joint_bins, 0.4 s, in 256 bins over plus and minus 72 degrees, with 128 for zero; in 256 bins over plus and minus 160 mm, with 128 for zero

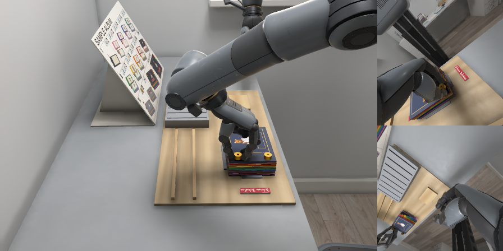R joints 38 90 -52 96 132 -71 88, 490 -330 150, -9 96 -26, 2 -26 -97, 15, tips 17 31 124, 25 63 125, 6 62 125, -13 40 66. L joints 90 30 -125 55 -32 86 25, 523 106 72, 1 1 -100, 100 9 1, 15, tips 17 -30 124, 25 -62 125, 6 -62 125, -14 -42 56. Torso joints 670. Base. Camera 551 816 582, 10 -84 -53, -99 -11 -1

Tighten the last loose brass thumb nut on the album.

127 127 128 128 128 128 128 42 128 128 128 128 128 128 128 128 128 128 128 128 124 153 132 155 146 89 177 55 128 130 128 128 126 128 128 126 128 128 129 132 130 128 128 128
